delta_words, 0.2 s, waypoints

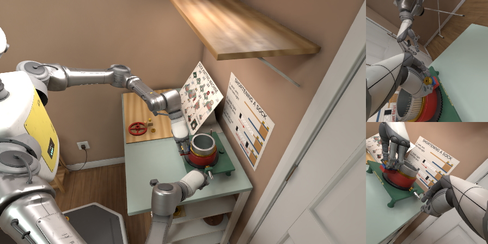R 89 760 488, 31 91 29, 66 -42 62, 7, tips 17 39 135, 26 62 136, 7 62 135, -10 43 72. L 25 754 683, 22 97 7, -25 -2 97, 22, tips 16 -35 133, 25 -73 135, 7 -74 134, -11 -45 64. Base. Camera 898, 3 66 75, 100 -4 0

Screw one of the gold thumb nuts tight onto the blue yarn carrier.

R down 1 cw 1 open 1t500500500m500500501r500500499 L up 1 near 2 tipnear 1 ccw 15 tipright 1 close 20t503468486i498517495m499516494r500502503 B500500500
